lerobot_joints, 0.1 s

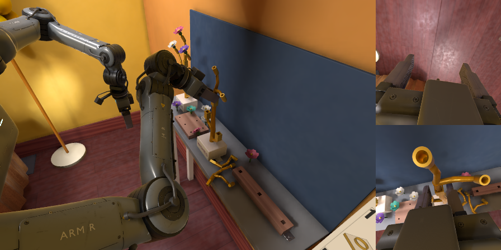R joints 55 -3 -65 87 29 -94 38, 614 99 269, 77 -3 -64, -4 -100 0, 32. L joints 91 75 -112 120 -71 -10 134, 350 381 69, 0 0 -100, 0 -100 0, 94. Torso joints 416. Base. Camera 304 -388 616, 32 70 -64, 90 -43 -3
{"right_j1.pos": 54.7, "right_j2.pos": -3.3, "right_j3.pos": -65.4, "right_j4.pos": 86.7, "right_j5.pos": 29.3, "right_j6.pos": -93.5, "right_j7.pos": 37.9, "right_grip.pos": 34, "left_j1.pos": 91.3, "left_j2.pos": 75.1, "left_j3.pos": -112.4, "left_j4.pos": 120.4, "left_j5.pos": -71.4, "left_j6.pos": -10.2, "left_j7.pos": 133.7, "left_grip.pos": 100, "t1.pos": 416.0, "forward.pos": 0.0, "left.pos": 0.0, "turn_left.pos": 0.0}

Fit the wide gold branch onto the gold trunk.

{"right_j1.pos": 54.9, "right_j2.pos": -3.1, "right_j3.pos": -65.7, "right_j4.pos": 87.5, "right_j5.pos": 29.4, "right_j6.pos": -94.2, "right_j7.pos": 38.0, "right_grip.pos": 34, "left_j1.pos": 91.2, "left_j2.pos": 74.2, "left_j3.pos": -112.3, "left_j4.pos": 120.3, "left_j5.pos": -71.4, "left_j6.pos": -10.1, "left_j7.pos": 133.8, "left_grip.pos": 100, "t1.pos": 416.0, "forward.pos": 0.0, "left.pos": 0.0, "turn_left.pos": 0.0}
